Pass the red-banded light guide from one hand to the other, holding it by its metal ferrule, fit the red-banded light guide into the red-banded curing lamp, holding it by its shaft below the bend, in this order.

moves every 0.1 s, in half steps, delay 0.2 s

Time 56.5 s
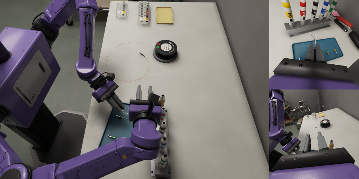C556 R507639345502526597600505496026e426638271 L487676347559557443434492425009e448602454

R494508516518484498500 L540418548474532478500
R494508516518484498500 L540420548472534480500
R492508514517484499500 L537426545472534480500
R492508514517486499500 L536430541472534480500
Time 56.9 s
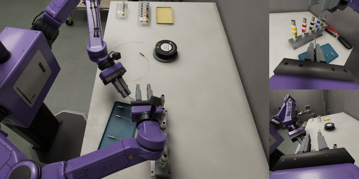C556 R506640348493516599600504506026e429642274 L493661356552539424420491441009e444612476

R493506513514486499500 L531434534475534480500
R495506512513488498500 L525438529475534480500
R495506509511490500500 L518446519477532481500
R495506509510492498500 L513456512475528483500
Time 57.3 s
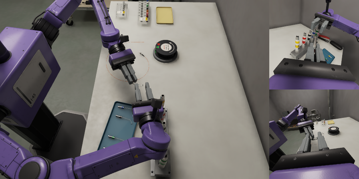C556 R505641350485506599599502515026e432645278 L499649362538521410409493460009e441623486

R496504507508492500500 L507468504481522485500
R497502506506494500500 L503476500485518489500
L499486499490510493500
L499492499
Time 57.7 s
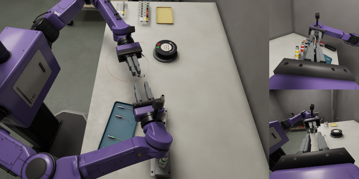C556 R504642352479500598598500521026e433647281 L502642365524505403403499476009e443633488

hold
hold
hold
R495500520
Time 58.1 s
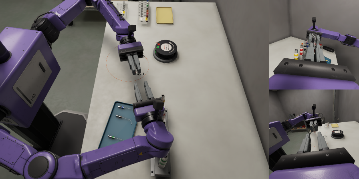C556 R504642352479500598598500521026e434647281 L501641364522502402402500478009e443634488

R492498541501498499500e503512503
R488496554e505514507
R488494551e503510508
R490492540e500504506
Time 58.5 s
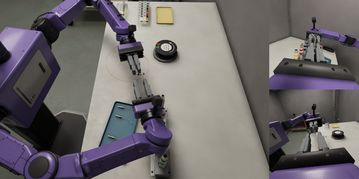C556 R503642357478500598598500522026e434649282 L501641364522502402402500478009e443635488

R493492529
R496494516
hold
hold
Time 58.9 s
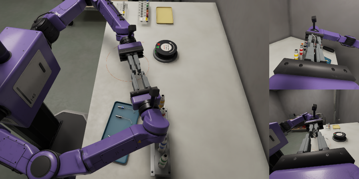C556 R501641363478500598598500522026e434649283 L501641364522502402402500478009e444634488

hold
R499500499500500500474 L500500500
hold
hold
R500500500
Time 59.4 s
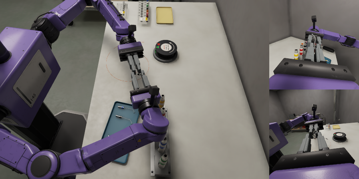C556 R502641363478500598598500522007e434649283 L501641364522502402402500478009e444634488

hold
hold
L500500500500500500517
hold
hold
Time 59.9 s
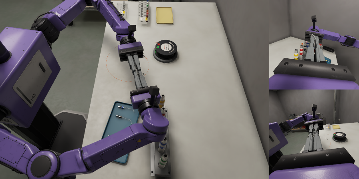C556 R502641363478500598598500522006e435649283 L501641364522502402402500478011e444634488

hold
R500498497500502500500 L497500503
R505494486496506502500 L495498514
R512492473492510503500 L493498531
R518490465485520505500 L492498539
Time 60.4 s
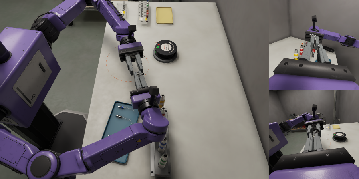C556 R502641362480501598598500520006e434649282 L501641366522502402402500478026e443635489

R523492464479528505500 L492498539
R528494464475534507500 L494498524
R531498463472534510500
R534500463472534510500
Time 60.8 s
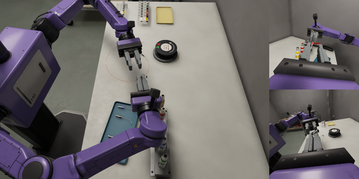C556 R506639357493511599600505507006e431645276 L500640371522502402402500478026e438635492

R535502465471536508500
R535506465471536508500
R536506467471536508500 L499500501
R536508467471536508500
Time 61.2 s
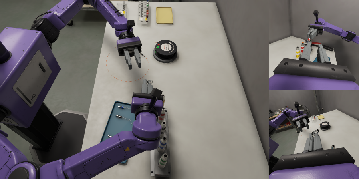C556 R512640351512527595598510485006e426638271 L500640372522502402402500478026e438635493

R537510469471536508500
R534512469471536508500
R533514470472536510500
R531516472472536510500
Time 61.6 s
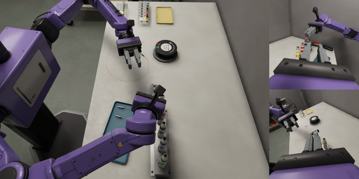C556 R518642345530544585592510463006e424631270 L500640372522502402402500478026e438635493

R529518475471536508500
R525520476471536508500
R522520479471536508500
R518520481473532508500
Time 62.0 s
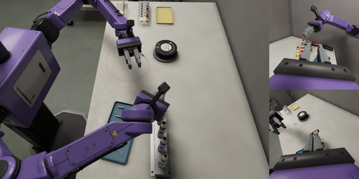C556 R523645341543559568582507443006e422624272 L500641372522502402402500478026e438635493

R514520485478528507500
R508520488485518505500
R505520494490512502500
hold
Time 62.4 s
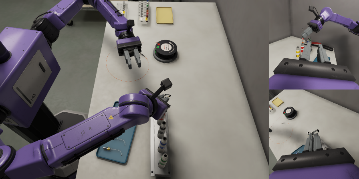C556 R526648338551569551570501429006e422617275 L500640372522502402402500478026e438635493

R500508500
hold
hold
hold
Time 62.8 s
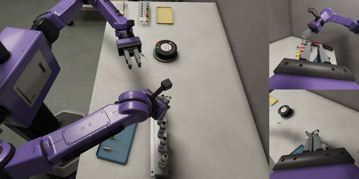C556 R526650338552570549569500427006e421617276 L500640372522502402402500478026e438635493

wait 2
R500500497501500501500
R500500494
R500502494
R498504496
R499508499
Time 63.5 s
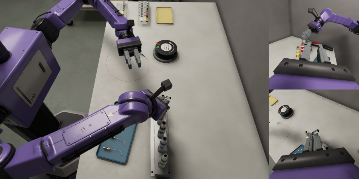C556 R526650337551570549569501427006e421617275 L500640372522502402402500478026e438635493

R499508499499500501500
R500510500
R500508500e500496503
Re499496501
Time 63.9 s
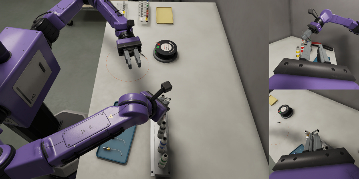C556 R526652337551571549569501427006e422617275 L500640372522502402402500478026e438635493

hold
hold
R500508500
R500518500
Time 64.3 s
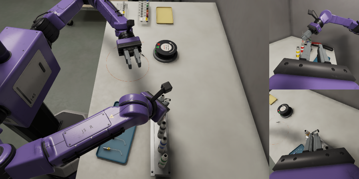C556 R526653337551571549569501427006e421617275 L500640372522502402402500478026e438635493

R501524499
R503530500499500501500
R504532498499500504500
R504536498
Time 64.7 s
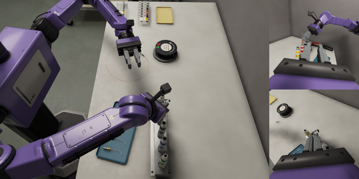C556 R526655337552570549569500427006e422618275 L500640372522502402402500478026e438635493

hold
hold
hold
R503516500
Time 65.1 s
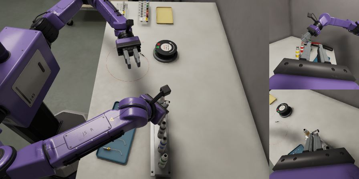C556 R526656337552570549569501427006e422619274 L499640372522502402402500478026e438635493

R501506501497500503500
R500500500
R500498500499500501500
hold
hold
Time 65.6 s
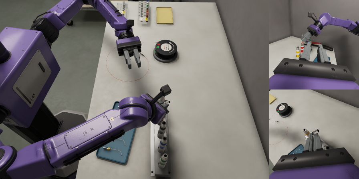C556 R526656337551571549569501427006e422618274 L500641372522502402402500478026e438635493

hold
R500500500500500500526
hold
hold
R499502499
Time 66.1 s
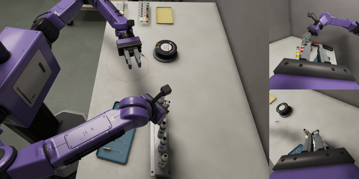C556 R526656337551571549569501427032e422618274 L500640372522502402402500478026e438635493

R490498490
R479488481
R463468466
R450450454
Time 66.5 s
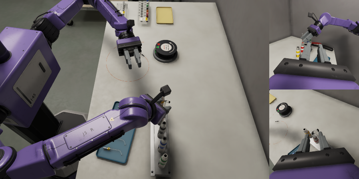C556 R525655336551571549569501427032e420618273 L500641372522502402402500478026e438635493

R441432446
R440424444
R449432452
R460448463
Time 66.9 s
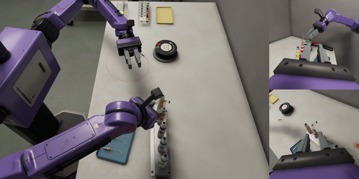C556 R516645327552570549568501427032e411615266 L500640372522502402402500478026e438635493

R478470480
hold
hold
hold
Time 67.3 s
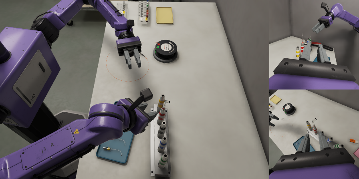C556 R510638322551571549569501427032e406613263 L500640372522502402402500478026e438635493

hold
hold
hold
hold
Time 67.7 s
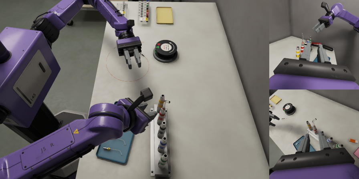C556 R510638322551571549569501427032e406613263 L500640372522502402402500478026e438635493

hold
hold
hold
hold
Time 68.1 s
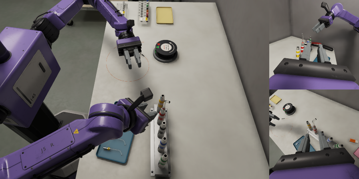C556 R511638322551571549569501427032e406613263 L500640372522502402402500478026e438635493

done
